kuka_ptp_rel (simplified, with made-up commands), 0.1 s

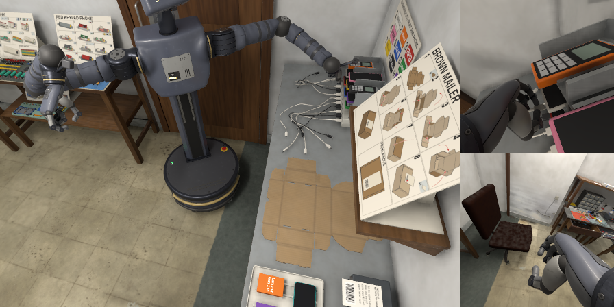R joints 81 85 -37 124 -101 104 -98, 418 -399 1182, 24 24 -94, 71 -71 0, 13, tips 17 28 106, 17 67 108, 6 43 74, -10 40 66, -22 39 60. L joints 106 108 -122 82 -136 89 -37, 178 812 864, 9 35 -93, 90 -44 -8, 1, tips 15 -35 106, 20 -57 109, 7 -45 62, -10 -43 56, -22 -42 50. Torso joints 660. Base. Camera 1212 -53 1804, -62 14 -77, 29 95 -6

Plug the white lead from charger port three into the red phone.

R: PTP_REL {A1 0.03, A2 -0.09, A3 0.01, A4 -0.01, A5 -0.03, A6 0.09, A7 0.02}
R: GRIP(13.0)
L: PTP_REL {A1 0.01, A2 -0.03, A3 -0.02, A4 -0.06, A5 0.03, A6 -0.02, A7 -0.01}
L: GRIP(0.0)
L: SET_thumb({thumb_x 0.0, thumb_y -2.4, thumb_z -1.9})
L: SET_index({index_x 0.1, index_y 2.5, index_z -2.0})
